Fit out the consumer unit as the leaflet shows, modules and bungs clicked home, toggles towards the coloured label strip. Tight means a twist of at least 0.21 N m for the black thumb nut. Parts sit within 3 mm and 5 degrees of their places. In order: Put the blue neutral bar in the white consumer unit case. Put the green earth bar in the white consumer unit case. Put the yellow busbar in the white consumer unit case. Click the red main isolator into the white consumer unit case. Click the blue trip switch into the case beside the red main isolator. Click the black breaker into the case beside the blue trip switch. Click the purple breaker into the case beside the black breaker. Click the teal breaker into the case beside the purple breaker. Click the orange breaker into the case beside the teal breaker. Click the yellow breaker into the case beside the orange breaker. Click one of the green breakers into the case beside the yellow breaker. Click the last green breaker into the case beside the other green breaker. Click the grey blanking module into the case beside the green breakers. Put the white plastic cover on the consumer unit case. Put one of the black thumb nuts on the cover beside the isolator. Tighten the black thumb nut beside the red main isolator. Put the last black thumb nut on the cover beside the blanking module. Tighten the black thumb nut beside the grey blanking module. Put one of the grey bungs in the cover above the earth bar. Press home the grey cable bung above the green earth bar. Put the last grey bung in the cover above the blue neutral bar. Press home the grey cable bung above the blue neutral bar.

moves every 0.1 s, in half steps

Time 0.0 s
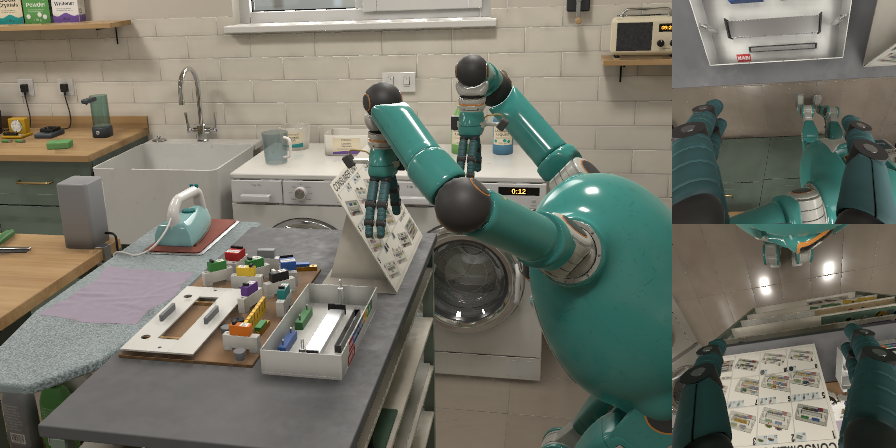C518 R573621714500600500464500407126t500425646i512574647m488574647e598583781 L519624643500600500535500594126t500575645i512426647m488426647e548601583

hold
R500494500e490506501 L501494498
R503480499502500501500e475508499 L503478499e500486500
R504462498501500503500e470500496 L504460500501500503500e503470499
R504450498e475488492 L503448499e507456500
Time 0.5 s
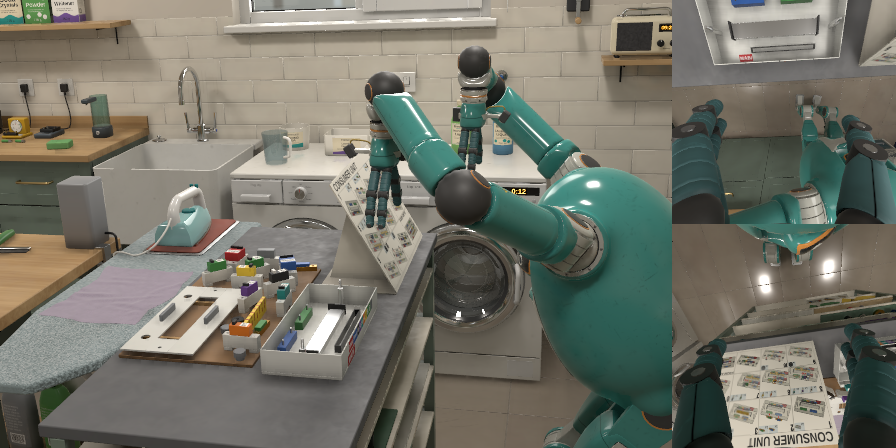C518 R573615713498600501464500407126t500425646i512574647m488574647e594584780 L520618643499600501535500594126t500575645i512426647m488426647e548597583

R505444499e483480490 L504442498501500503500e512446500
R504444500502500501500e491474488 L504442498e513444501
R503454499e501468491 L503452499e512452500
R501458498e507468493 L503456499e511454502
R498458499e509470489 L500458500500500500500e511456502
